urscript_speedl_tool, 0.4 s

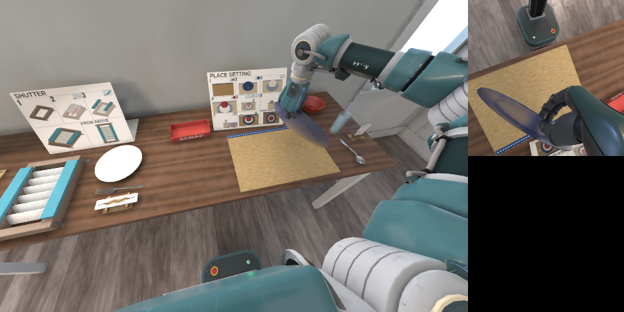R 241 374 476, 50 74 46, -55 68 -49, 1, tips 16 47 122, 23 63 124, 7 64 124, -10 43 56, -22 42 51. Base. Camera 669, 0 82 58, 100 0 0

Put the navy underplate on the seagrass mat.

speedl(in_tool([-0.003, 0.035, 0.062, 0.00, 0.00, 0.00]), a=5)
rq_move(255)
set_thumb([0.000, 0.000, 0.000])
set_index([0.000, 0.000, 0.000])
set_middle([0.000, 0.000, 0.000])
set_ring([0.000, 0.000, 0.000])
set_little([0.000, 0.000, 0.000])
set_base([0.000, 0.000, 0.000])
